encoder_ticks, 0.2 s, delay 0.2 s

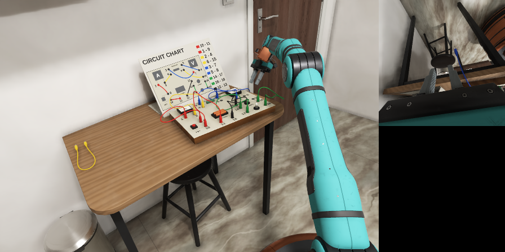R joints 16 50 48 29 105 -129, 1004 -161 761, -25 56 -79, -91 -41 0, 30. Base. Camera -186 347 1298, 85 -7 -52, -17 -97 -15
2230,2622,2598,2381,3248,585,30,0,0,2048

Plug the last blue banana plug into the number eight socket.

2227,2617,2642,2359,3241,546,30,0,0,2048
